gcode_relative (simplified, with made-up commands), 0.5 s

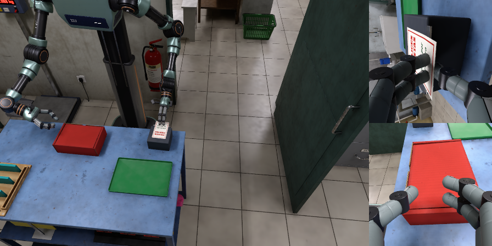R 530 -122 150, -8 88 -47, 100 9 -1, 29, tips 0 -24 145, 12 23 147, -12 22 146. L 367 437 80, 88 5 -46, -46 -3 -89, 0, tips 0 7 145, 12 -8 147, -12 -7 146. Base. Camera 1300 788 1248, -63 -15 -77, -21 98 -2

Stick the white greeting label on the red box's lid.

T1 G91 G1 X0.0 Y0.0 Z0.0 A0.0 B0.0 C0.0 S29.7
T2 G91 G1 X-4.3 Y-0.1 Z4.7
T2 M100 (thumb) 0.0 -3.0 -1.8
T2 M100 (index) 0.0 3.1 -2.3
T2 M100 (middle) 0.0 3.1 -1.8
